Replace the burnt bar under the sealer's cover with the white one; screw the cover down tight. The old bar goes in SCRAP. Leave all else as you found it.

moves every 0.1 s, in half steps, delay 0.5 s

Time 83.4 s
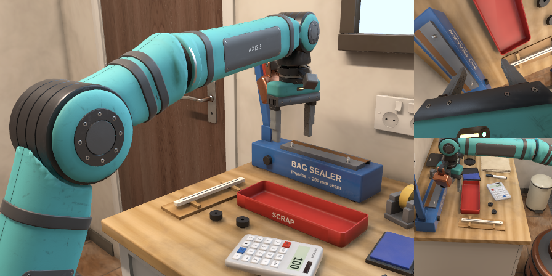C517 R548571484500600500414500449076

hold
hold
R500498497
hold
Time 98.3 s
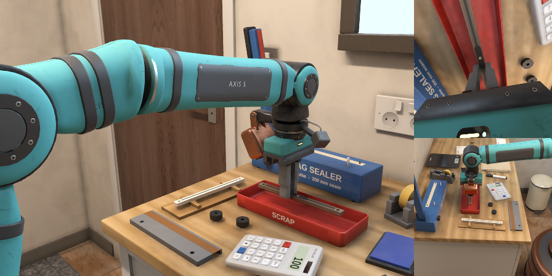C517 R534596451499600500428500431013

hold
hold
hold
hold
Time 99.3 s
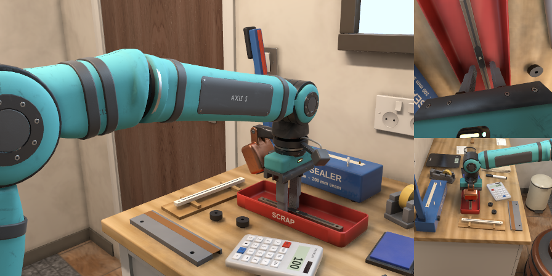C517 R534601451499600500428500430030

R446388515500450500500
R415412526499422499500
R391444535499400498500
R377468539500388500500
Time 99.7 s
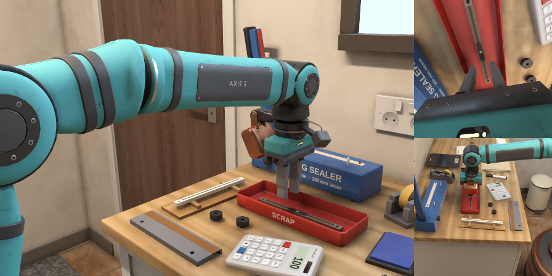C517 R534586451499600501430500429030

R374484542500382500500
R373494542500380500500
R374506542500382500500
R380520539500388500500
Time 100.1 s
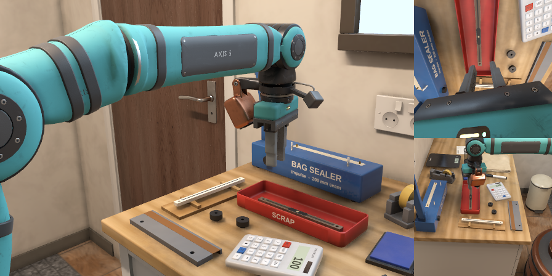C517 R521573455500600500464500407030

R399544532500408500500
R425566523502430501500
R453570511502456501500
R475560505
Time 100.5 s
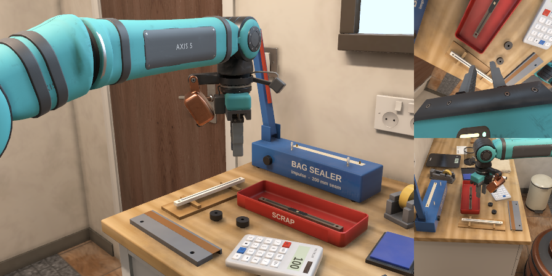C517 R504572462500600500520500402030

R490538500
R496520499
hold
hold
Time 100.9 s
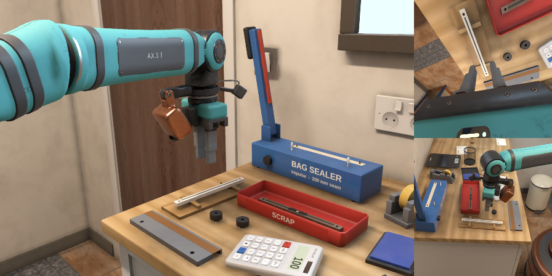C517 R490581466501600500560500420030

hold
hold
R500512497
R501528498
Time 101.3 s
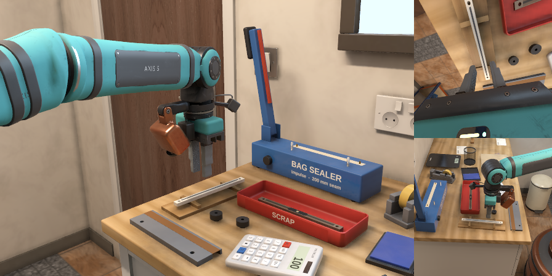C517 R489586467500600500563500423030

R501546498
R502552501500500500500
R500552500
R500544500
R501530498
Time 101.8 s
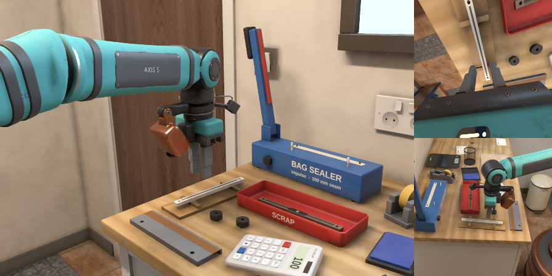C517 R489589467500600500563500423030

hold
hold
hold
R498498499500500500478
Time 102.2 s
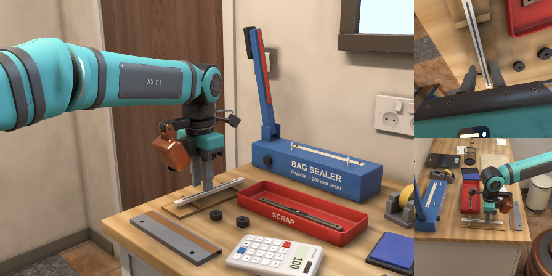C517 R489596467500600500563500423030

hold
hold
R500496497
hold
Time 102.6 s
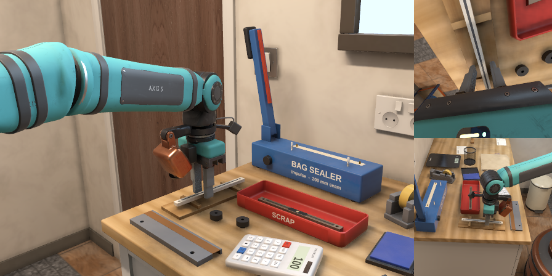C517 R490599467500600500563500423030

hold
R498496496500500500504
R497494497
R498474499
R498450499
R500418497
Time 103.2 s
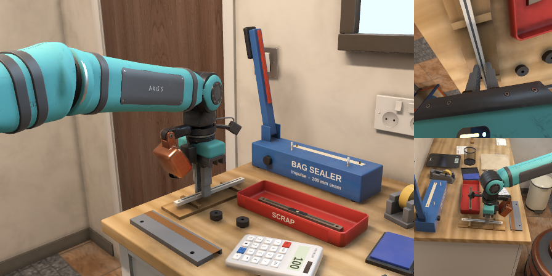C517 R490599467500600500563500423013

R504394498500502500500
R526380509500516500500
R556382520500536500500
R591410536500558500500
R620442545500576500500
